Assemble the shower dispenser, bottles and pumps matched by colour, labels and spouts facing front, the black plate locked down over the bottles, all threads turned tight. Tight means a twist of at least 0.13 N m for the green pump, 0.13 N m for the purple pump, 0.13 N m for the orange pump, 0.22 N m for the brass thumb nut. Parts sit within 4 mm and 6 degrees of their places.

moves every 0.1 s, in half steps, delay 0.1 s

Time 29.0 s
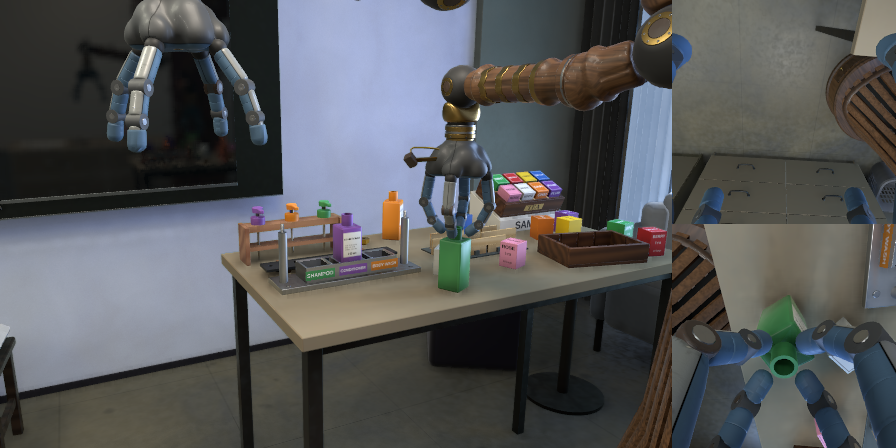C513 R561570532500600500543500590038t500471679i529500679m500529679r471500678e614487443 L447514445500600500526500597195t500610679i610500679m500390679r390500679e544456483

Rt500505500i496500500m500495500r504500500
Rt500505500i495500500m500495500r504500500
Rt500505500i495500500m500495500r504500500
Rt500505500i495500500m500495500r504500500
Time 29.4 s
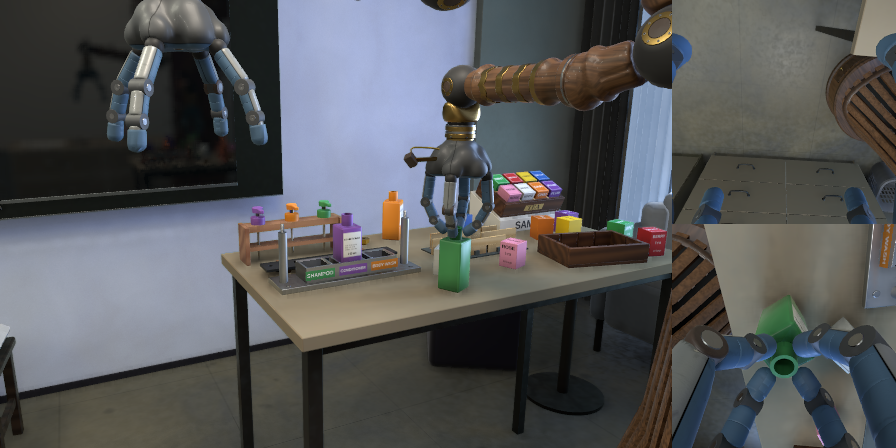C513 R561570532500600500543500590027t500478679i524500679m500524679r476500679e614487443 L447514445500600500526500597195t500610679i610500679m500390679r390500679e544456483

Rt500505500i495500500m500495500r505500500
Rt500500499i495500500m500500499r505500500
Rt500503498i496500498m500495497r503500498
Rt500509495i489500493m500487493r511500493
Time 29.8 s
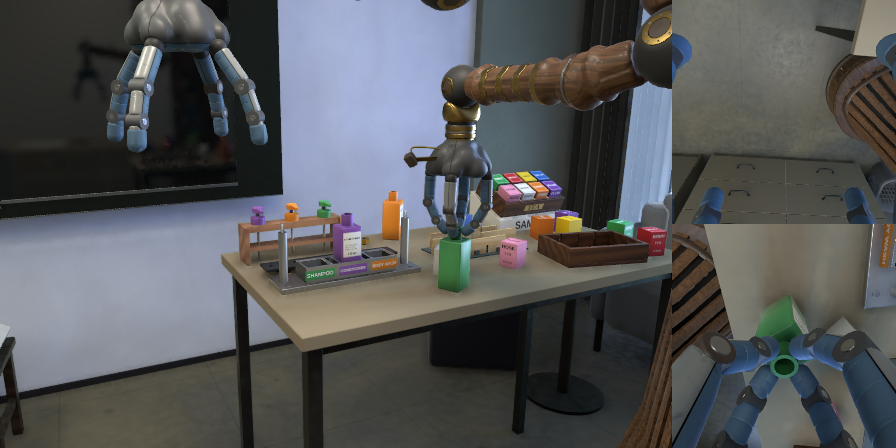C513 R561569532500600500543500590022t500480679i520500680m500522680r479500680e614487443 L447514445500600500526500597195t500610679i610500679m500390679r390500679e544456483

Rt500514493i482500489m500480489r518500489
Rt500515492i480500488m500478488r520500488
R504492498
R504478498r519500489
